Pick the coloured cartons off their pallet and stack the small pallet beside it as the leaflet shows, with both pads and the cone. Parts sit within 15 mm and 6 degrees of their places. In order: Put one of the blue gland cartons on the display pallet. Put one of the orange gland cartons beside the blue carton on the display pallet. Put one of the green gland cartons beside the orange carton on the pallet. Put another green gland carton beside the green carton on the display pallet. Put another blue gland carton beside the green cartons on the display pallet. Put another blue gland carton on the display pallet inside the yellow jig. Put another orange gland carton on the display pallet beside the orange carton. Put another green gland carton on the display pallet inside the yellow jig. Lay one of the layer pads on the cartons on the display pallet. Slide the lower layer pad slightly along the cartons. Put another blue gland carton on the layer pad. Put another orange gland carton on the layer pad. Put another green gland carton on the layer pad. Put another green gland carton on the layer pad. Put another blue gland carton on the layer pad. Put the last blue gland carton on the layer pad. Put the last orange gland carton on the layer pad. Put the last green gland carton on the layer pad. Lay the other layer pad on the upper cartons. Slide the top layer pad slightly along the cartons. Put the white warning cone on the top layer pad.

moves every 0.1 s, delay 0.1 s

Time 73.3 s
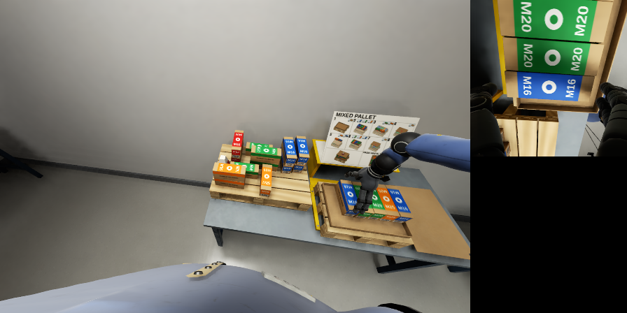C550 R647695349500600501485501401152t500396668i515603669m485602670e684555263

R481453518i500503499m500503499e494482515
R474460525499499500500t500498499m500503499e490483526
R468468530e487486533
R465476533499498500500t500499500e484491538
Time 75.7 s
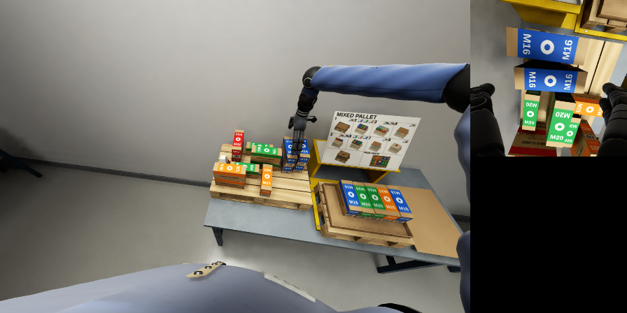C550 R579670419499600500493500400152t500392666i515606668m485607668e632545332

hold
R500509497500500499500
R501520495e497510503
R501528495500501499500
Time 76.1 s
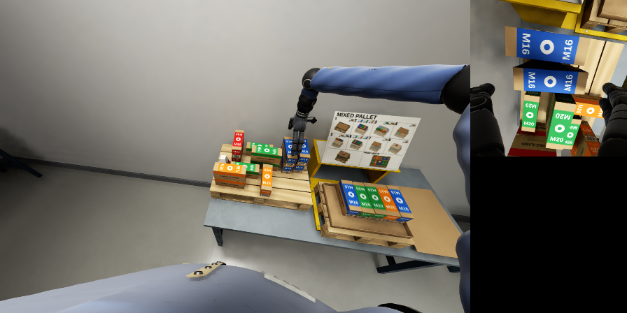C550 R579673419500600500493500400152t500392666i515606668m485607668e633546332

R500528498
R499528498
R499522499
R499512498
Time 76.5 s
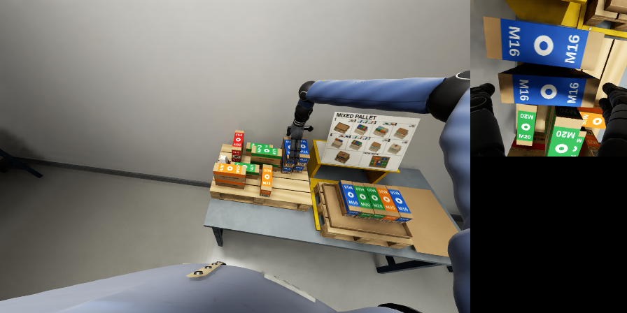C550 R580686418500600500492500400152t500392666i515606668m485607668e631553334

hold
R499498499
hold
Rt500505503i500496503m500495503
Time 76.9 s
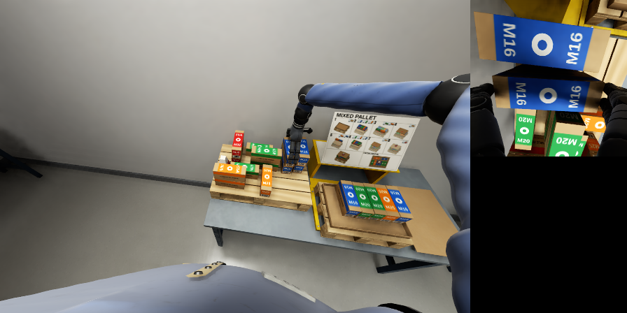C550 R580688418500600500492500400152t500392666i515606668m485607668e630555334

Rt500505504i500495504m500494504
Ri500495504
Rt500504503i500494504m500496503
Rt500502501i500498501m500501500
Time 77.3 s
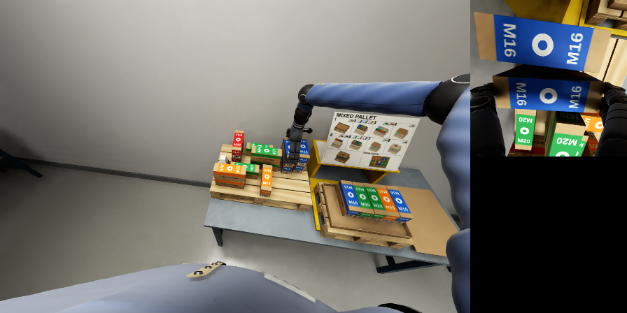C550 R580688418500600500492500400152t500397670i515602672m485602671e630555334

Rt500508504i500494503m500496502
Rt500514506i500489504m500490504
Rt500518508i500485506m500485506
R498496499m500487505
R498484499
R499469499
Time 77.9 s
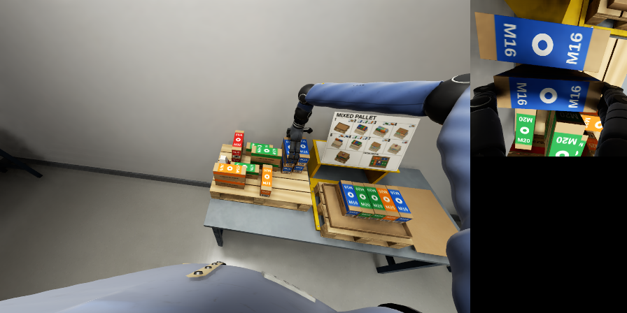C550 R579686418500600500492500400152t500401672i515598673m485598673e631554333

R499454499
R500448496
R508454486e514473488
R519466473
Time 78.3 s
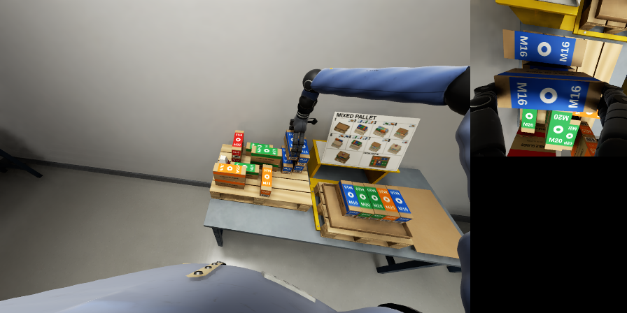C550 R581667416501600501492501400152t500401672i515598673m485598672e636543329

R529482463499501500500
R533493459
R534501456499501500500
R532500456499502500500
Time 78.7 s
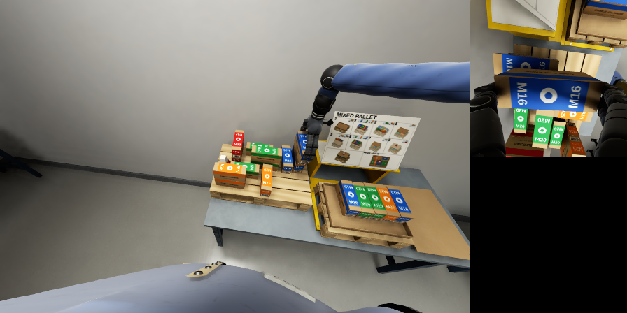C550 R594663399500600501491501400152t500401672i515598673m485598672e651539315

R532499456
R532499457499501500500e532499461
R532500456499501500500e530501461
R533500456499502500500e529502459
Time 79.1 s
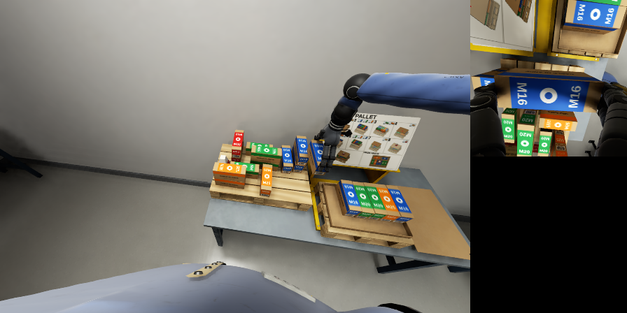C550 R608663381500600500489500401152t500401672i515598673m485598672e666539298

R533500456e529503455
R533501456499501500500e528505453
R533503457500501500500e524506455
R531509459500502500500
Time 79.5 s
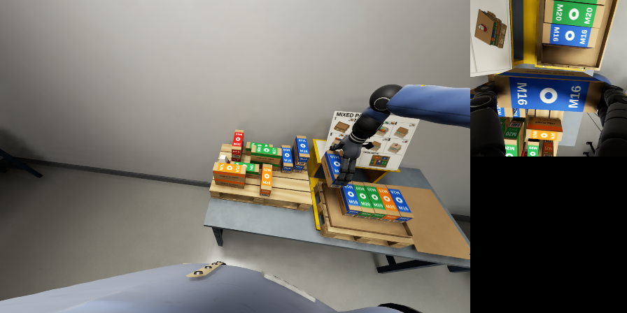C550 R622665363500600501487501401152t500401672i515598673m485598672e677541278

R525523464
R520533473499501499500
R511535484
R504530493
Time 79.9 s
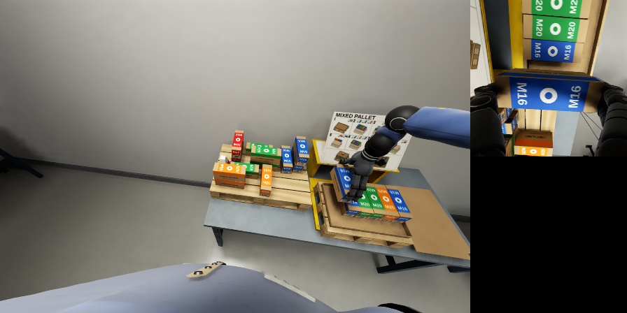C550 R631678352500600500485500401152t500401672i515598673m485598672e682548269

R500516497
R499503499500500500500
hold
hold
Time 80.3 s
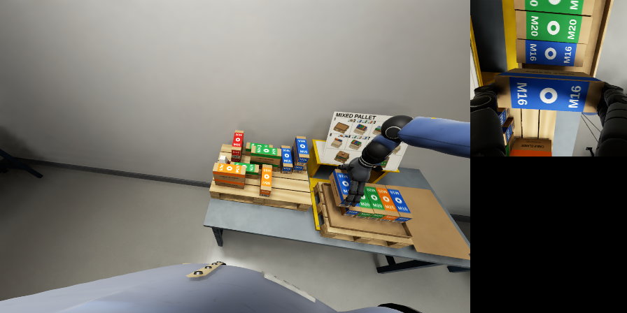C550 R631683351500600500485500401152t500401672i515598673m485598672e682550269

hold
hold
R501500499
R503503498501500500500t500514506i500487506m500489505
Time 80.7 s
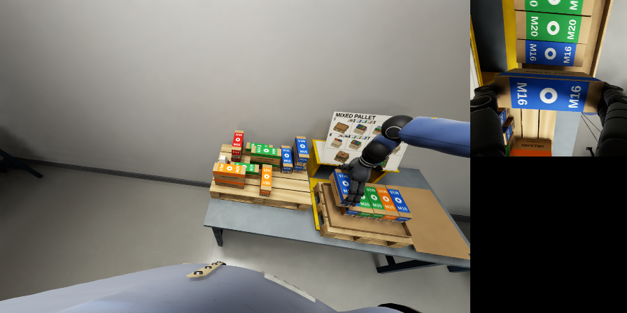C550 R632683351500600500485500401152t500401672i515598673m485598672e682550269

R502514498e500504500
R500526497
R498533498
R498535498
